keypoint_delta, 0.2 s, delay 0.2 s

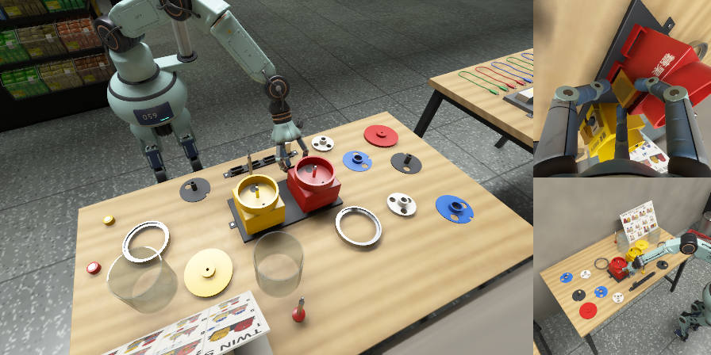R 65 634 598, 20 87 -45, 35 -49 -80, 41, tips 0 -28 147, 26 14 147, -26 14 147. Base. Camera 718, -2 76 65, 100 3 0

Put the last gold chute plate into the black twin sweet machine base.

R500514499505492489495506512t500500500i490499497m510499497 B500500500
